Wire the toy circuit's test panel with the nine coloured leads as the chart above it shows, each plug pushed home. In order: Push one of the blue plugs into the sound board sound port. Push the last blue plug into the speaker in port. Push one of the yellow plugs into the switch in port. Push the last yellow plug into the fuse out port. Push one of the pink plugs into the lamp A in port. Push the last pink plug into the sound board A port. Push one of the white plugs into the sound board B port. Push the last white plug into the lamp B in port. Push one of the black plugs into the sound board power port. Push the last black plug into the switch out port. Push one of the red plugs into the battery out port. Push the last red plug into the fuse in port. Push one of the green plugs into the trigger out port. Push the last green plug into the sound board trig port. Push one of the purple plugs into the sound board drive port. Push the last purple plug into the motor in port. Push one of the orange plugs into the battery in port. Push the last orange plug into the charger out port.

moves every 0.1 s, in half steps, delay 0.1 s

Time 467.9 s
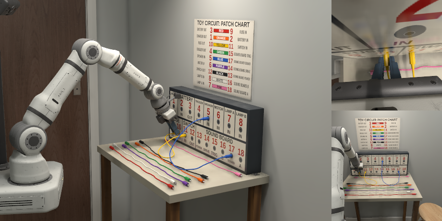C511 R517632778545586524547500412014e426535717

hold
R498492496
R492478490
R491458476
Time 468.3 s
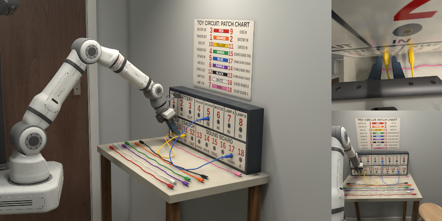C511 R516631777544586524547500412022e425535716

R496442458
R505434442500500500510
R515436433
R526440425
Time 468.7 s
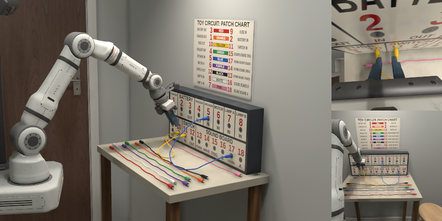C511 R516618767545586524547500412022e420529709

R532446421
R536448422
R538454420
R538458416500502498500
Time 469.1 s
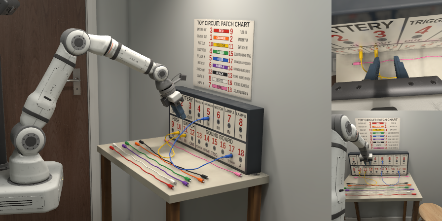C511 R523607750545586524547500412032e418525700

R540464414
R540472414500500498500
R542480412500500496500
R540490410502500496500
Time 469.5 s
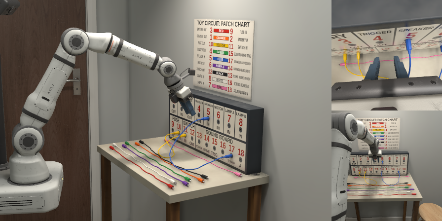C511 R532599731546585525547500412032e419524693

R542500410502500496500
R546510412502500496500
R548518414
R550524416500502496500
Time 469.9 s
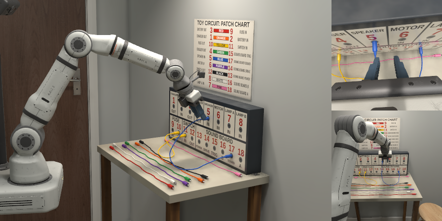C511 R541600711548584526547500412032e423526686

R552530418500502496500
R552534422502500496500
R554536424
R555540427
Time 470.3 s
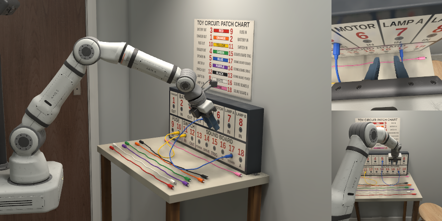C511 R553607694550582527547500412032e433531680

R555542429
R555546431500502498500
R555548433
R551552438500500496500
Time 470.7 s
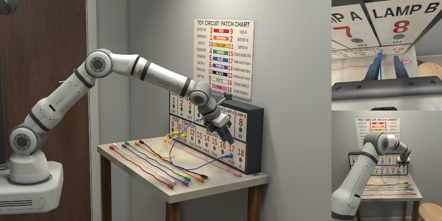C511 R565616678550582527547500412032e445542673

R543556446
R530550459
R517540477502500498500
R506524492
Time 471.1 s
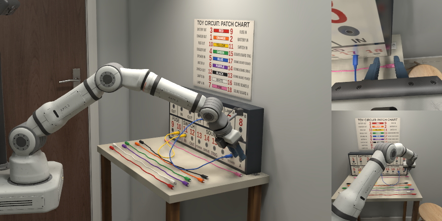C511 R573628668551581527547500412032e454554667

R500510498
hold
hold
hold
R502514500
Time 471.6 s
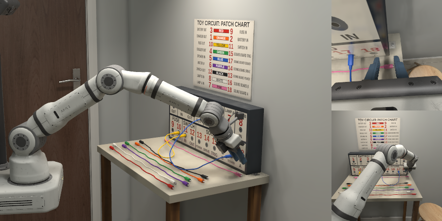C511 R574630667552581528547500412032e456556666

R504530500
R504544500
R502546500498502500500
R502540500
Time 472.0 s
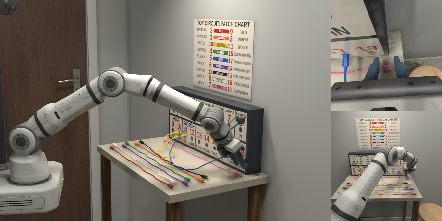C511 R574636667552581528547500412032e457558666

R500528500500500500500
R488514493
R478504489
R475502487
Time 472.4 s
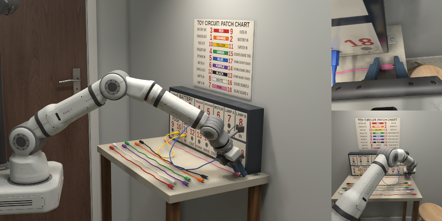C511 R574642667552581527547500412032e458560665

R477502487
R484498491500506500500
R494490496498514502500
R500482500498522502500
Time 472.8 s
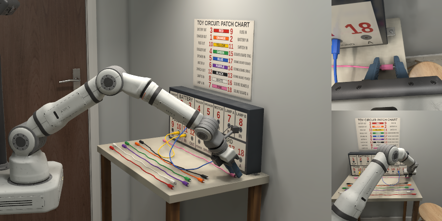C511 R569642665553581527545500411032e455556665

R500478500498528502500
R496478498498532504500
R496480498498536504500
R496482498500538504500
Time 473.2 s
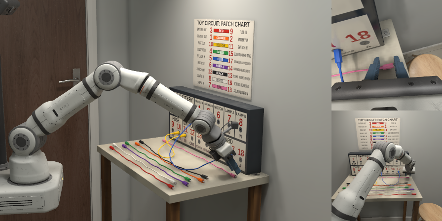C511 R569638664555582515526500404032e453552668

R494484496500538504500
R494486496500536504500
R496486496500536504500
R496486496500538504500
